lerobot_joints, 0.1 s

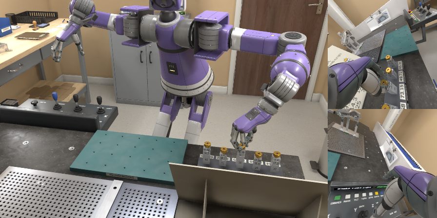R joints 119 97 -63 143 81 -91 61, 350 -332 272, 0 0 -100, 95 -30 0, 96, tips 15 -12 123, 21 106 124, 4 106 125, -13 107 122. L joints 111 96 -94 95 119 -58 -54, 406 457 115, -1 0 -100, -73 68 1, 12, tips 16 -32 124, 25 -60 126, 5 -59 124, -10 -42 56. Torso joints 439. Camera 1225 641 695, -76 -44 -48, -50 87 -1
{"right_j1.pos": 118.8, "right_j2.pos": 96.6, "right_j3.pos": -63.5, "right_j4.pos": 142.7, "right_j5.pos": 80.8, "right_j6.pos": -91.4, "right_j7.pos": 61.3, "right_grip.pos": 100, "right_thumb_x.pos": 15.0, "right_thumb_y.pos": -12.0, "right_thumb_z.pos": 123.1, "right_index_x.pos": 21.1, "right_index_y.pos": 105.6, "right_index_z.pos": 124.2, "right_middle_x.pos": 4.0, "right_middle_y.pos": 106.3, "right_middle_z.pos": 125.3, "right_ring_x.pos": -12.5, "right_ring_y.pos": 106.7, "right_ring_z.pos": 121.6, "left_j1.pos": 111.2, "left_j2.pos": 96.1, "left_j3.pos": -94.3, "left_j4.pos": 95.4, "left_j5.pos": 118.9, "left_j6.pos": -57.7, "left_j7.pos": -54.2, "left_grip.pos": 12, "left_thumb_x.pos": 16.5, "left_thumb_y.pos": -32.5, "left_thumb_z.pos": 124.0, "left_index_x.pos": 25.0, "left_index_y.pos": -59.5, "left_index_z.pos": 125.7, "left_middle_x.pos": 4.9, "left_middle_y.pos": -58.6, "left_middle_z.pos": 124.3, "left_ring_x.pos": -9.9, "left_ring_y.pos": -42.2, "left_ring_z.pos": 56.2, "t1.pos": 439.1}

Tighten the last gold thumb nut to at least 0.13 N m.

{"right_j1.pos": 118.8, "right_j2.pos": 96.7, "right_j3.pos": -63.5, "right_j4.pos": 142.7, "right_j5.pos": 80.8, "right_j6.pos": -91.3, "right_j7.pos": 61.2, "right_grip.pos": 100, "right_thumb_x.pos": 14.9, "right_thumb_y.pos": -12.0, "right_thumb_z.pos": 123.1, "right_index_x.pos": 21.1, "right_index_y.pos": 105.6, "right_index_z.pos": 124.3, "right_middle_x.pos": 3.9, "right_middle_y.pos": 106.3, "right_middle_z.pos": 125.3, "right_ring_x.pos": -12.6, "right_ring_y.pos": 106.7, "right_ring_z.pos": 121.6, "left_j1.pos": 110.6, "left_j2.pos": 87.7, "left_j3.pos": -93.0, "left_j4.pos": 82.7, "left_j5.pos": 127.1, "left_j6.pos": -75.2, "left_j7.pos": -81.7, "left_grip.pos": 0, "left_thumb_x.pos": 18.5, "left_thumb_y.pos": -61.4, "left_thumb_z.pos": 111.7, "left_index_x.pos": 21.1, "left_index_y.pos": -43.0, "left_index_z.pos": 119.1, "left_middle_x.pos": 5.6, "left_middle_y.pos": -47.6, "left_middle_z.pos": 118.7, "left_ring_x.pos": -9.9, "left_ring_y.pos": -42.3, "left_ring_z.pos": 56.1, "t1.pos": 439.2}
